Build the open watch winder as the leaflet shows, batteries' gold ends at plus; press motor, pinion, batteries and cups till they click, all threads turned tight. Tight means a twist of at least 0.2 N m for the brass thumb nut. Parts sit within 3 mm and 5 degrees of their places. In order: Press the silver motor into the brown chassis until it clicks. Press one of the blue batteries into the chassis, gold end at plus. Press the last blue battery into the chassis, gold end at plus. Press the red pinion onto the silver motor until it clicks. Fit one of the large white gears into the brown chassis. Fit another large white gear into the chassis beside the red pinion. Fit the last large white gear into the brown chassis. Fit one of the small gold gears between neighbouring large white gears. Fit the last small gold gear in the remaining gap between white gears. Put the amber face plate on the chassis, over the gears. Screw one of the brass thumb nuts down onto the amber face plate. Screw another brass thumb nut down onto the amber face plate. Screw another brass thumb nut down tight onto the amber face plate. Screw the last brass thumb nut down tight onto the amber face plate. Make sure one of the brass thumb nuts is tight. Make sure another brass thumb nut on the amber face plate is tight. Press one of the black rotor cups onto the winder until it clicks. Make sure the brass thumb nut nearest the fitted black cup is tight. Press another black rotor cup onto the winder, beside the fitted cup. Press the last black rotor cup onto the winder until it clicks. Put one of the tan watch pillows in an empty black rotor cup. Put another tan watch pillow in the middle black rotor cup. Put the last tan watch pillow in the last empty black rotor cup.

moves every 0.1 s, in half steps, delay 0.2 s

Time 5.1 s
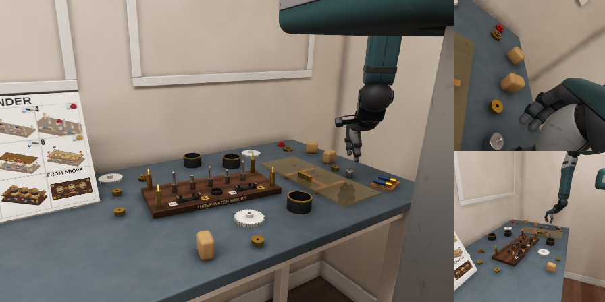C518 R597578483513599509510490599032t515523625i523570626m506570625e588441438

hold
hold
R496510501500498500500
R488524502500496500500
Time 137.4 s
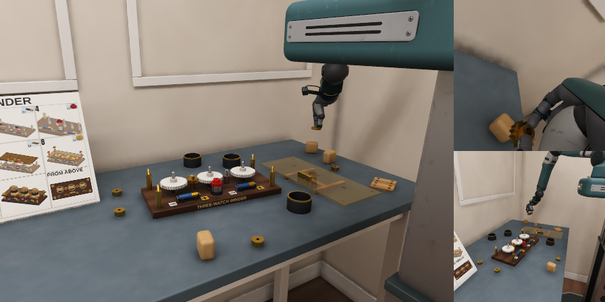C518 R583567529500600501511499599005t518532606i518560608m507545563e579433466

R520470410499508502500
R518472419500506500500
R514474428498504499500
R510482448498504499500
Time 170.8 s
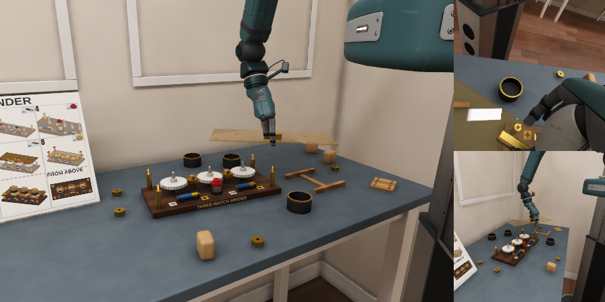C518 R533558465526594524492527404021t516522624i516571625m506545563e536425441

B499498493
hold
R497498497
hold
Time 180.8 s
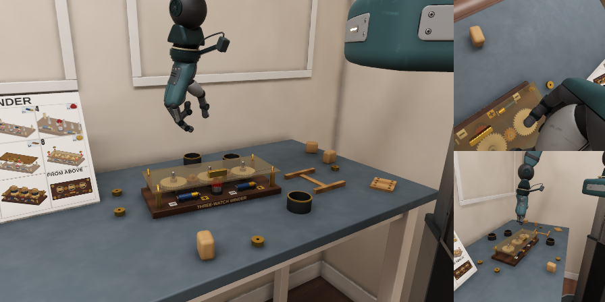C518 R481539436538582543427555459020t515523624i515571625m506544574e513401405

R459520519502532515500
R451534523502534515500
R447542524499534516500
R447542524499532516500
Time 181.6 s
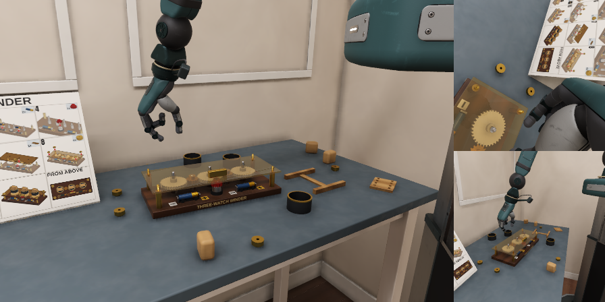C518 R461552444534591524406534502020t515523624i515571625m506544574e504416410

R446542520496530520500
R444542519496530522500
R445542517496530522500
R445542517496528522500
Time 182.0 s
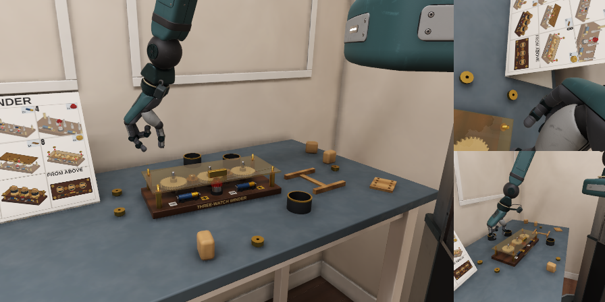C518 R449562448525596514405521524020t515522624i515571625m506544574e499427413

R443544517493528523500
R445544517493528523500
R447540516493528523500
R452538513494524521500
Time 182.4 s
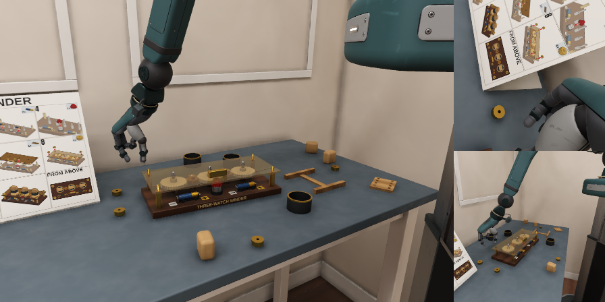C518 R437571452512599505410508543020t515522624i515571625m506544574e496440415

R464538510495516515500
R479536506497510510500
R491522502
R498508499
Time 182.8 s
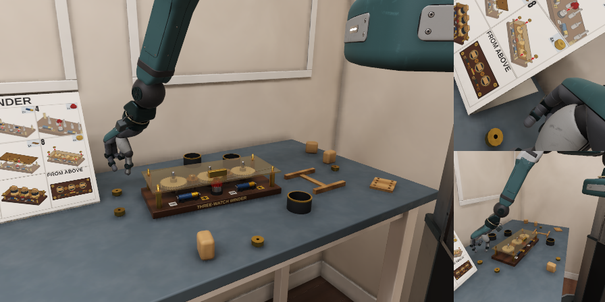C518 R428579454501600500416501555020t515522624i515571625m506544574e494452415

hold
hold
R494514492
R490528485500498500500
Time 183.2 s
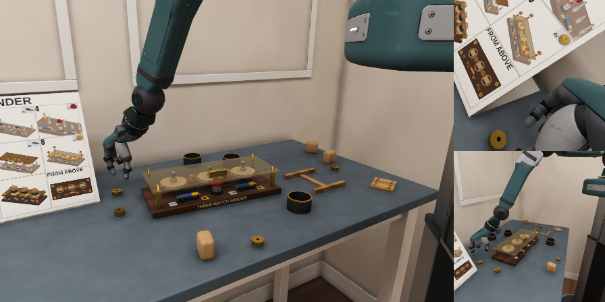C518 R428580454500600500416500555020t515522624i515571625m506544574e494453415

R492538485500498500500
R493540490500498500500
R497536495
R499526498
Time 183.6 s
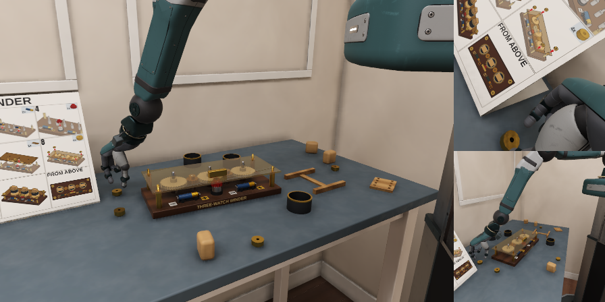C518 R426588451500600500416500554020t515522624i515571625m506544574e493461414

R500514500
hold
hold
hold
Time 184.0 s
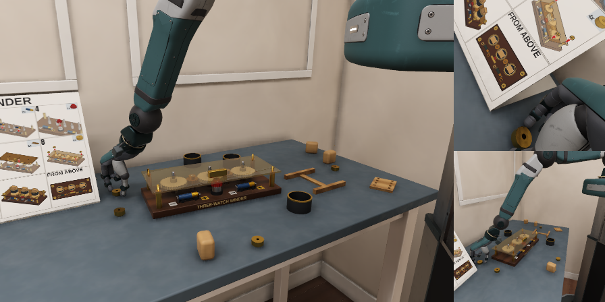C518 R426591451500600500416500554020t515522624i515571625m506544574e493465413

Rt500504500i500496500
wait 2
Rt500503500i500496500
Rt500503500i500496500
hold
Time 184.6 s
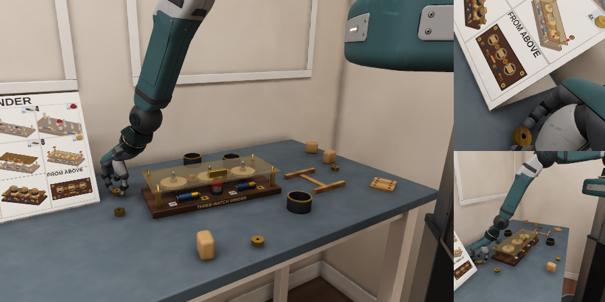C518 R426591451500600500416500554014t516526624i516567625m506544574e493464413

Rt500503500
Ri500497499m500500499
Rt500506498i501493498m500500497
Rt500510497i501489497
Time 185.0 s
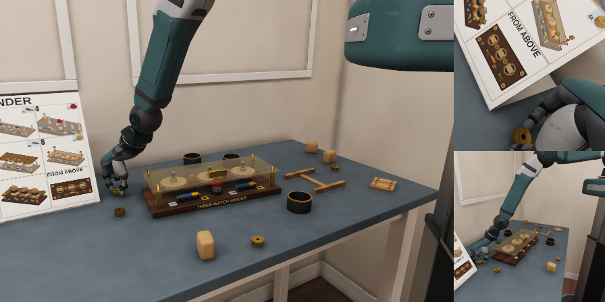C518 R426591451500600500416500554011t515528624i515565625m506544574e493464413

Rm500500497
Rt501510497i501490497m500500497
Rm500500497
Rt502510498m500500497
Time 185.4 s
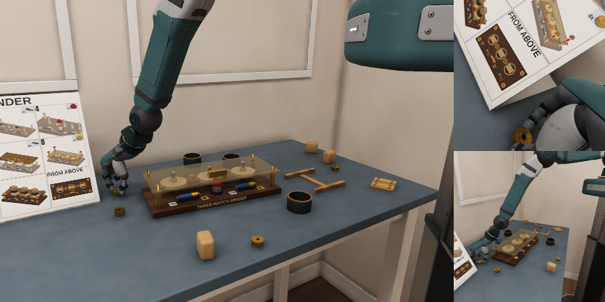C518 R426591451500600500416500554009t515529624i515563625m506544571e493464413

Rm500500497
R500486500
R500466500m500500497
R503442503
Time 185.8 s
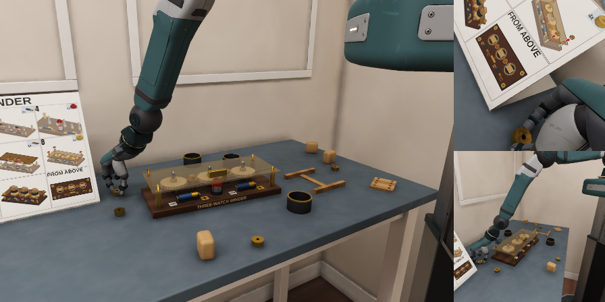C518 R426590451500600500416500554010t515529624i515563625m506544567e493463413

R508422509500502500500m500500497
R527422508500504500500
R560438501498506499500
R581454495498508499500m500501499
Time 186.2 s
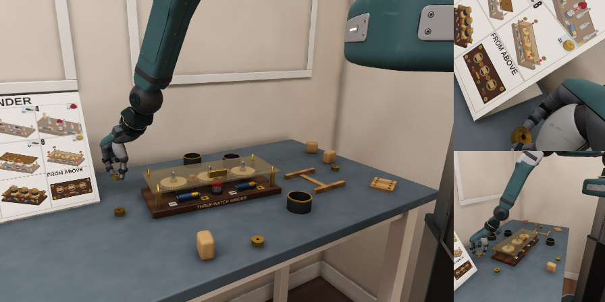C518 R429576452499600500416499555010t516529624i515563625m507544564e494448414

R584464491500508500500
R567480491500506500500
R546502493499504498500
R526512497
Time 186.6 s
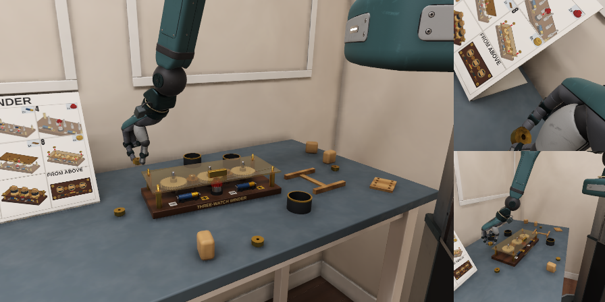C518 R445568450499600500420499559010t516529624i515563625m507545563e499434416

hold
hold
hold
hold
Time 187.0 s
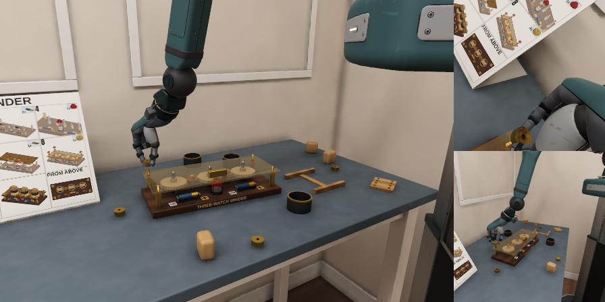C518 R448570450500600500420500560010t516529624i515563625m507545563e499435417

hold
R500504500
R500508500501498498500
R500510500
R498510499
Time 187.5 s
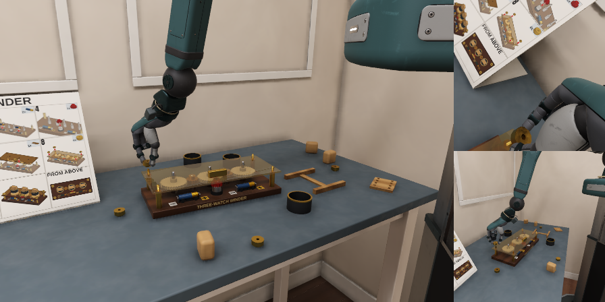C518 R448571450501600500420501559010t516529624i515563625m507545563e499435417

R498508499
R500508500
R500510500
R500510500
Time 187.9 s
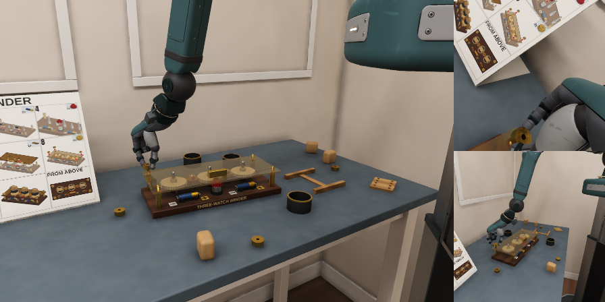C518 R448573450501600500419501559010t516529624i515563625m507545563e498437417

hold
R500502500
hold
Rt500511497
R502502501t500508498i501493499
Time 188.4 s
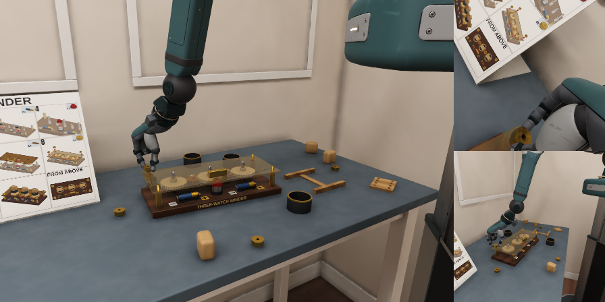C518 R448574450501600500419501559010t515529624i515563625m507545563e498438417

R517502499500502500500t500503499i500498499
R533500501500504500500t500499500i500501500
R529502515498506499500t499496500i500500499
R513502527498506499500t500496501
R480500517500500500500
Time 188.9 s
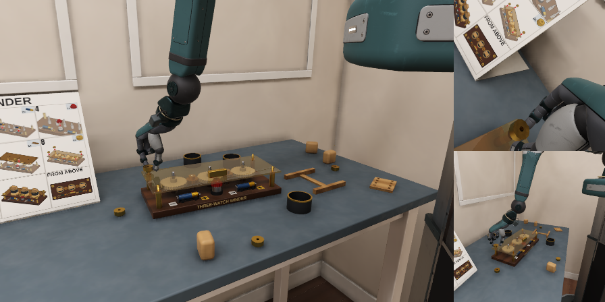C518 R452574451501600500421501561012t515529624i515568625m507545563e500437419

R453498497500494500500t500499500i500500501m500501503
R452500473500490500500t500499500i500501501m500500505
R462498460500488500500m500499504
R487498465t506508500i500501500m500499503
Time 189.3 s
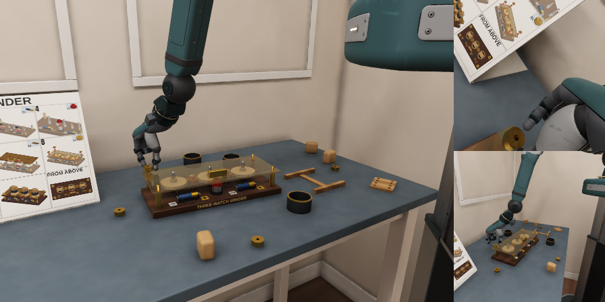C518 R446574451501600499419501559021t510519625i515566625m507545565e498439417

R518500480500500500500t504508499m500500502
R544500505499506502500t501502500m500501503
R552500528499510502500m500501503
R534500539500510500500t499499500m500500502
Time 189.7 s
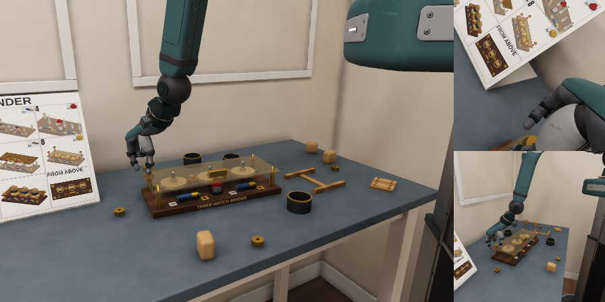C518 R448574447501600500419501558014t516527624i515568625m507544569e498438416

R514502537499508498500m500500502
R482500520500500500500i500496499
R456500495500494500500i500499500m500500502
R452500471500490500500
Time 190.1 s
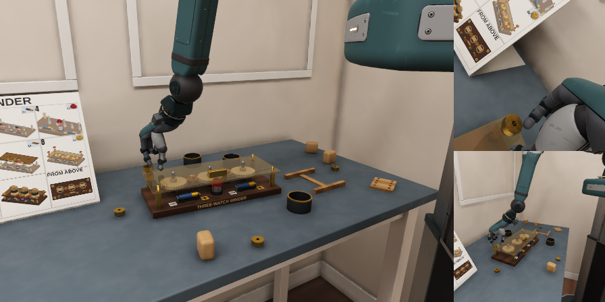C518 R451574454501600499421501562015t515526624i515568625m507545571e500438419

R462500460500490500500
R487500465t506507500m499499501
R518500480t504507500
R544500507500506500500t501502500m500499501
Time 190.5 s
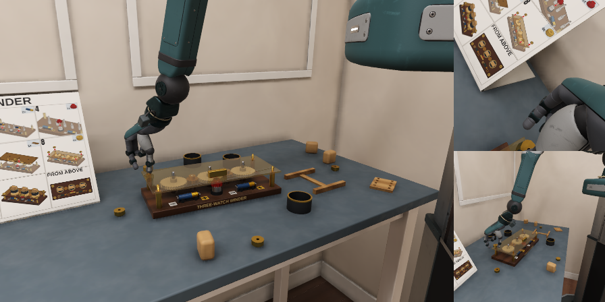C518 R444574447501600499418502557016t515524624i515568626m507544573e497439415

R552498530500510500500m500500501
R534500539500510500500t499499500
R513502535500508500500
R480500517500500500500i500496499
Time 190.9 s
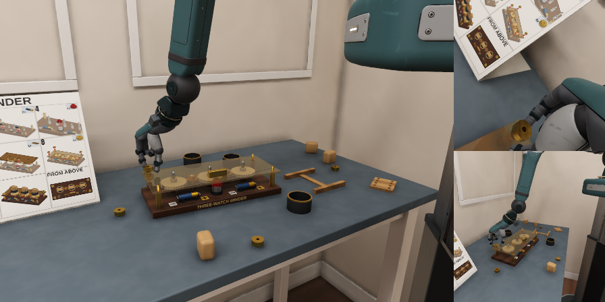C518 R452574451501600499421501561015t516527624i515571626m506544574e500437419

R456500495500494500500i500499500
R452500473500490500500
R461498462500490500500
R487498465t506507499
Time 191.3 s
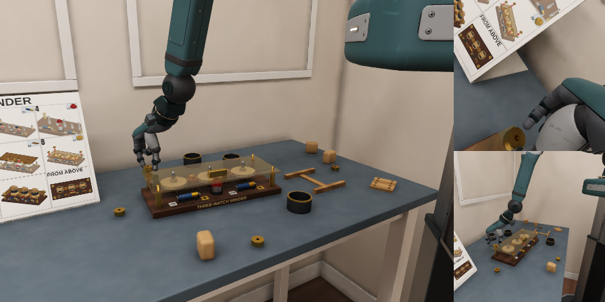C518 R446574451502600499419502559021t510520625i515568626m506544574e498439417

R518500480t504508499
R544500505500506500500t501502500
R552500528500510500500
R534500539500510500500t499499500
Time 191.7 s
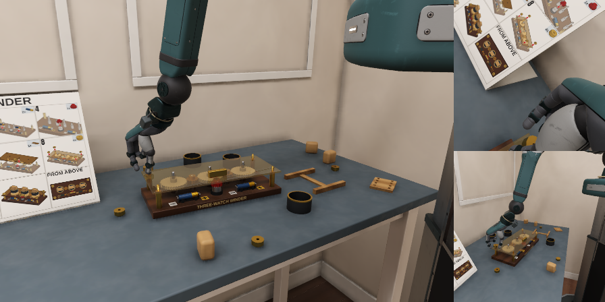C518 R448574447501600499419501558014t516527624i515568626m506544574e498438416

R514502537500508500500i500494499
R482500520500500500500
R456500495500494500500i500499500
R452500471500490500500
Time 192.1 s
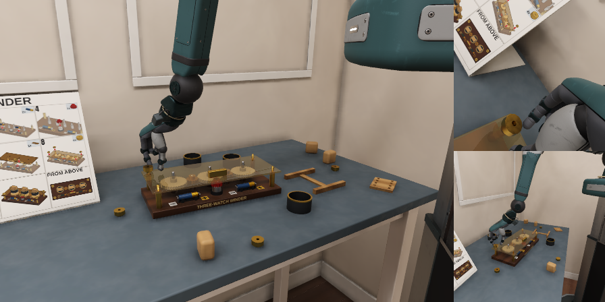C518 R451574453501600499421501562014t515526624i515568626m506544574e500438419

R462500460500488500500
R487500465t506507500
R516500482t505507499
R527500506499504502500t502502500
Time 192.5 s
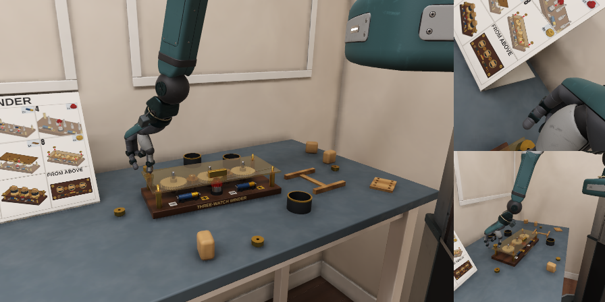C518 R444574447502600500417501556016t514524625i515568626m506544574e497439415

R522498525499508502500t499500500
R513500520t499499500
hold
hold
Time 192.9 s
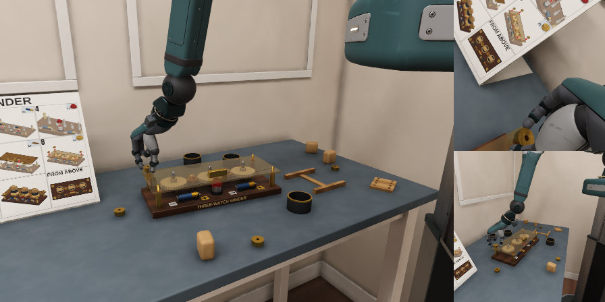C518 R448574450501600499420501560014t515526624i515568626m506544574e498438417

hold
hold
R499500502
R508500500500500500500
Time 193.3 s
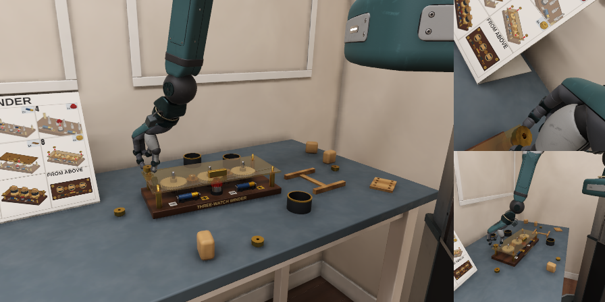C518 R449574450501600500420501559015t515526624i515568626m506544574e498438417

R525500499500502500500
R528500510500506500500
R517500526500506500500i500497499
R495502524i500496499
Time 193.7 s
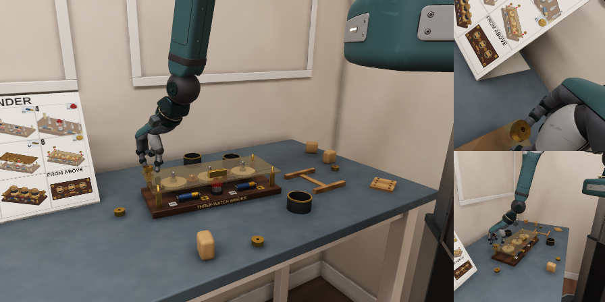C518 R452574451501600500421501561016t515526624i515571626m506544574e499437419

R465500506500496500500
R451500483500492500500
R454500464500490500500
R474498461500492500500
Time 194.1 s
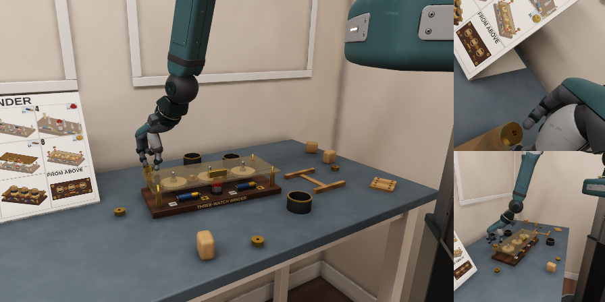C518 R447574452501600499420501560019t512522625i515568625m506544574e498439418

R502498471t505508499
R533500493500502500500t502504500
R551500517500508500500t500501500
R544500534500512500500
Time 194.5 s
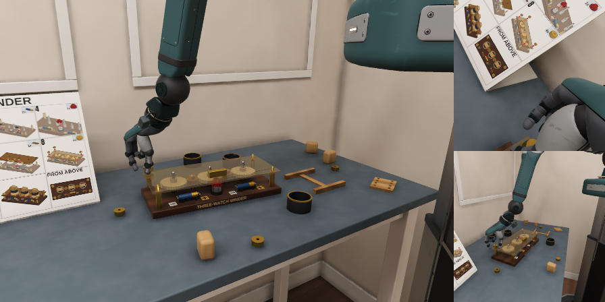C518 R447574446501600500418501557014t516526624i515568625m506544574e497438416

R525502541500510500500
R498502529
R467500507500496500500
R453500484500492500500
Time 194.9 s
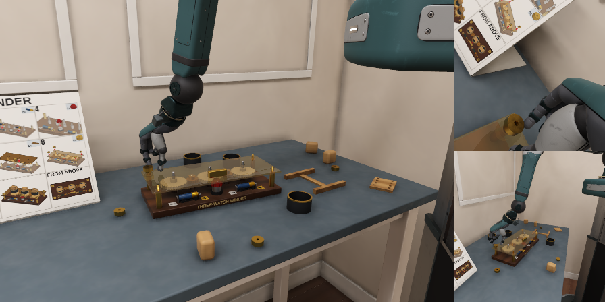C518 R452574453501600499422501562015t515526624i515568625m506544574e500438420

R454500466500490500500
R474498461500490500500
R502500471t505508499
R531502493500504500500
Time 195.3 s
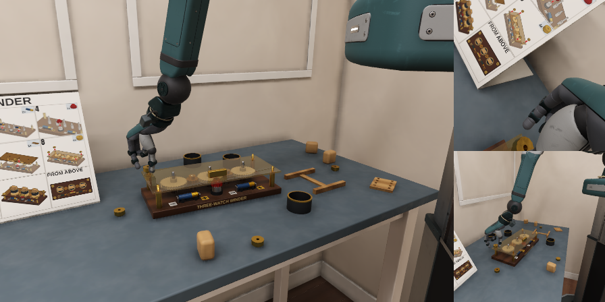C518 R444574448501600500418501557018t514523625i515568625m506544574e497439416

R551500517499510502500t501501500
R546498534500512500500t500499500
R526502539500510500500i500497499
R498502529500504500500i500494499
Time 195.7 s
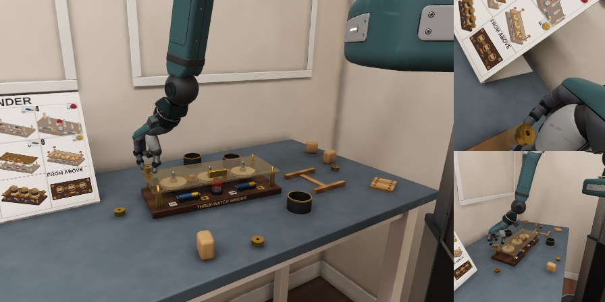C518 R452574450501600500421501561017t516526624i515572626m506544574e499437418

R466500509501496498500i500498500
R450498485501490498500
R454500464500490500500
R474498461499492502500t504505500i500501500
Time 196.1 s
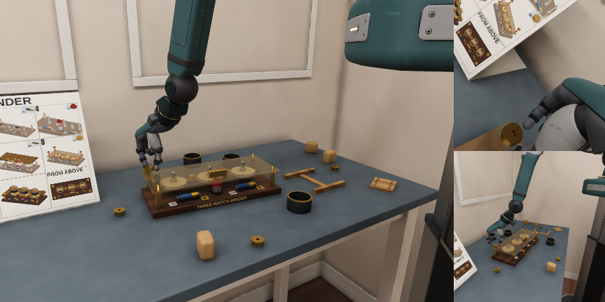C518 R447574452502600499420502559019t511521624i515567625m506544574e498439418

R504500472t505509500
R534502491500502500500t502505500
R551500517500508500500t500501500
R544498534500512500500t499499500
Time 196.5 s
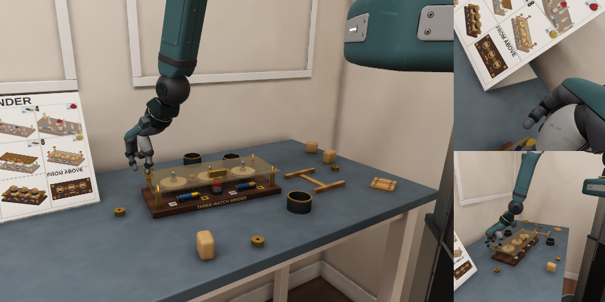C518 R447574446501600500418501557014t516527624i515568626m506544574e497438416

R525502541500510500500i499496499
R498502529i500494499
R465500506500496500500
R451498483500492500500i500499500
